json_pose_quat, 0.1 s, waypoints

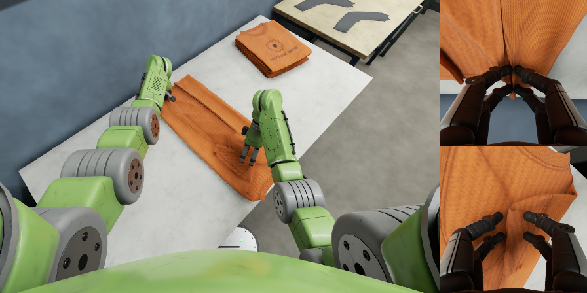R 420 -114 38, -34 14 -93, -86 35 37, 30, tips 19 -23 147, 18 23 147, -18 23 146, -18 -23 146. L 737 278 32, 30 26 -92, -70 72 -3, 0, tips 19 7 147, 18 -9 147, -18 -8 148, -18 7 148. Base. Head 0 63. Camera 98 0 774, 45 0 -89, 0 -100 0
{"right": {"position": [0.420, -0.114, 0.038], "rotation": [0.104, 0.546, -0.816, -0.155], "gripper": 0.030, "thumb": [0.019, -0.023, 0.147], "index": [0.018, 0.023, 0.147], "middle": [-0.018, 0.023, 0.146], "ring": [-0.018, -0.023, 0.146]}, "left": {"position": [0.737, 0.278, 0.032], "rotation": [0.191, -0.370, 0.907, 0.063], "gripper": 0.000, "thumb": [0.019, 0.007, 0.147], "index": [0.018, -0.009, 0.147], "middle": [-0.018, -0.008, 0.148], "ring": [-0.018, 0.007, 0.148]}, "base": [0.000, 0.000, 0.000], "head": [-0.001, 1.101]}

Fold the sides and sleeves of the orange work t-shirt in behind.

{"right": {"position": [0.420, -0.114, 0.040], "middle": [-0.018, 0.024, 0.146]}, "left": {"position": [0.737, 0.279, 0.032], "rotation": [0.186, -0.371, 0.908, 0.060], "thumb": [0.019, -0.010, 0.137], "index": [0.018, 0.017, 0.133], "middle": [-0.018, 0.019, 0.132], "ring": [-0.018, -0.021, 0.132]}, "base": [0.000, 0.000, -0.001]}
